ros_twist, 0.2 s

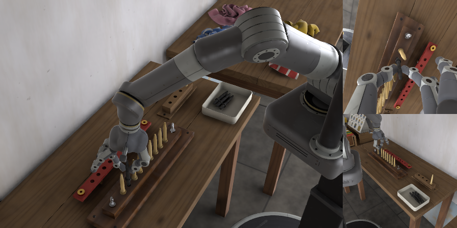R 360 531 966, 7 7 -99, 74 67 10, 7, tips 0 -17 175, 30 99 175, 0 13 178, -30 97 176. Base. Camera -414 982 1965, 58 -47 -66, -62 -78 1

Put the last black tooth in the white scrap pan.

twist: {linear: {x: 0.003, y: -0.004, z: 0.186}, angular: {x: 0.00, y: 0.00, z: 0.00}}
gripper: {position: 0.000}
thumb: {thumb_x: 0.000, thumb_y: 0.000, thumb_z: 0.000}
index: {index_x: 0.000, index_y: -0.018, index_z: 0.008}
middle: {middle_x: 0.000, middle_y: 0.000, middle_z: 0.000}
ring: {ring_x: 0.000, ring_y: 0.000, ring_z: 0.000}
cmd_vel: {linear: {x: 0.000, y: 0.000}, angular: {z: 0.00}}
